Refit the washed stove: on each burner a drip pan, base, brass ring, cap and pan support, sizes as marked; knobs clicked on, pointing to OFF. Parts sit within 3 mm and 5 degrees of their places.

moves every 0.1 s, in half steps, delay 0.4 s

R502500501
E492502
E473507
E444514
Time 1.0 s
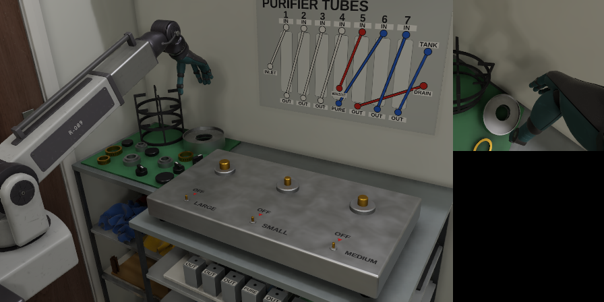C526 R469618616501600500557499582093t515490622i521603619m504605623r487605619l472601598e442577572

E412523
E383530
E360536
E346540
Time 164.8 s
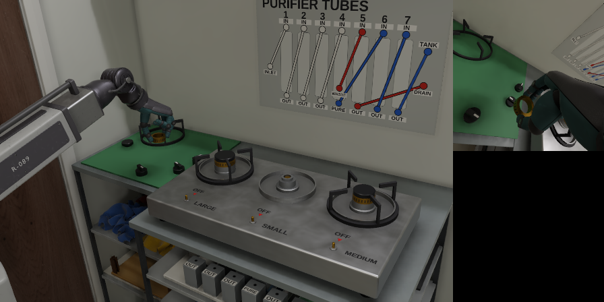C526 R450638562500600501580500560037t515518622i524570623m506569623r492528564l483531556e415594523

R594482444499516497500
R594482444498516499500
R594482444500514500500
R594482444500514500500
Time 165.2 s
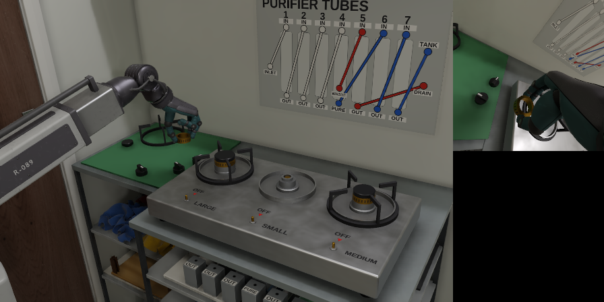C526 R473634548500600501586500550037t515518622i524570623m506569623r492528564l483531556e431590515

R594484444498514499500
R594486444498514499500
R594488444499514497500
R594490444499516497500
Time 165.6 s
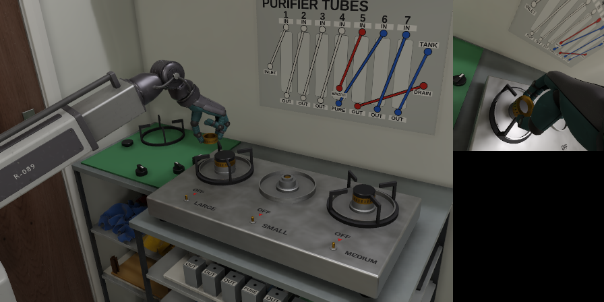C526 R494630535499600501591500541037t515518622i524570623m506569623r492528564l483531556e448587508

R594496444500516500500
R594502444500514500500
R591514445499514497500
R587526449499514497500
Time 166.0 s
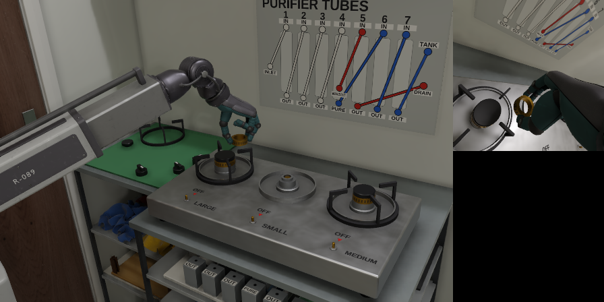C526 R511628524500600500595500532037t515518622i524570623m506569623r492528564l483531556e465584501

R569546460498510499500
R546560475498508499500t503519496
R522554489
R506536497
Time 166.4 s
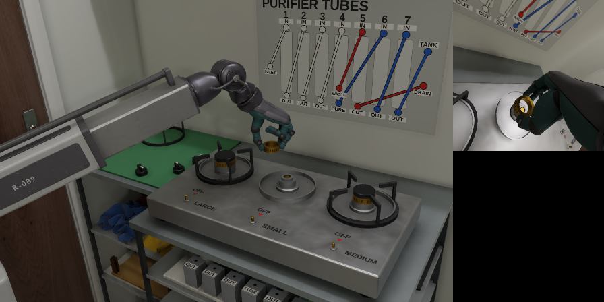C526 R531631512500600501598500522037t515518622i524570623m506569623r492528564l483531556e482586493

R499518502
hold
R499500502
hold
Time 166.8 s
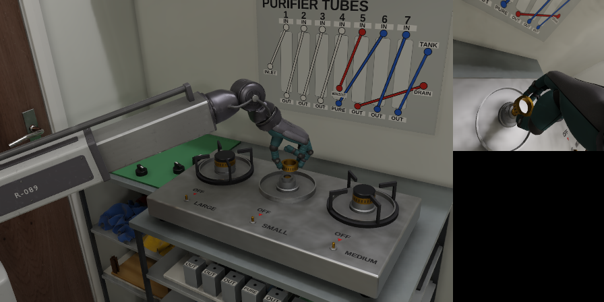C526 R538641508500600500598500518037t516518622i524570623m506569623r492528564l483531556e488595491

hold
hold
R498498504
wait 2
R499500502
